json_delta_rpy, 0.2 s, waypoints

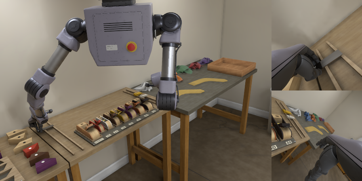R 330 -196 1022, 7 -13 -99, 94 -32 11, 96, tips 15 -12 123, 26 105 124, 5 106 125, -16 106 122, -40 102 103. L 187 642 872, 0 0 -100, -68 -73 0, 17, tips 14 -32 124, 22 -64 125, 5 -64 124, -11 -40 61, -27 -38 55. Base. Camera -1124 -194 1698, 91 12 -39, 10 -99 -6

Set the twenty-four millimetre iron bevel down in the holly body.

{"right": {"position": {"x": 0.0, "y": -0.1, "z": 0.2}, "thumb": {"thumb_x": 0.0, "thumb_y": 0.1, "thumb_z": 0.0}}, "left": {"position": {"x": 0.1, "y": 0.1, "z": 0.2}, "grip": 0.02, "thumb": {"thumb_x": 8.4, "thumb_y": -46.6, "thumb_z": -28.4}, "index": {"index_x": -2.0, "index_y": 27.0, "index_z": -12.0}, "middle": {"middle_x": 0.0, "middle_y": 24.3, "middle_z": -12.5}, "ring": {"ring_x": 0.0, "ring_y": -0.5, "ring_z": -3.0}, "little": {"little_x": 0.0, "little_y": -0.5, "little_z": -2.0}}}
